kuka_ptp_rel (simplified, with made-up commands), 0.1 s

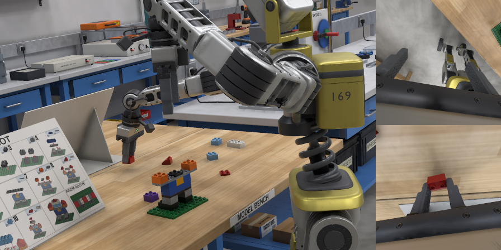R joints 67 45 -70 41 -106 69 14, 579 -486 45, 20 -7 -98, 34 94 0, 30. L joints 127 69 -88 117 -59 115 -124, 311 290 380, 0 0 -100, 0 -100 0, 110. Torso joints 478. Base. Camera 144 1558 628, 10 -97 -23, -99 -9 -8

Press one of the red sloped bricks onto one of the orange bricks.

R: PTP_REL {A1 -0.02, A2 2.18, A3 -0.09, A4 6.83, A5 0.10, A6 1.84, A7 1.57}
R: GRIP(0.4)
L: PTP_REL {A1 -0.02, A2 -0.04, A3 -0.01, A4 -0.05, A5 -0.02, A6 -0.01, A7 -0.02}
